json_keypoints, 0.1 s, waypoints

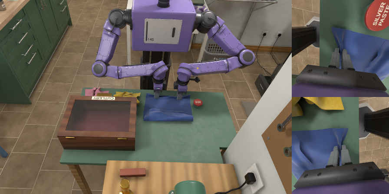R 285 -12 13, 0 0 -100, -100 1 0, 12. L 293 128 13, 0 0 -100, 100 -1 0, 12. Base. Camera 1150 -117 931, -68 3 -73, 0 100 4
{"right": {"points": [284.4, -11.8, 133.2, 300.7, -12.0, 13.2, 268.3, -11.7, 13.1]}, "left": {"points": [293.6, 127.9, 133.2, 309.4, 127.7, 13.1, 277.4, 128.1, 13.2]}, "base": [0.0, 0.0, 0.000]}

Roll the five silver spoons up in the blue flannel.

{"right": {"points": [286.0, -11.6, 129.2, 301.9, -12.0, 9.2, 270.0, -11.8, 9.2]}, "left": {"points": [293.9, 130.0, 131.1, 310.6, 129.7, 11.3, 278.8, 129.9, 11.0]}, "base": [0.0, 0.0, 0.001]}
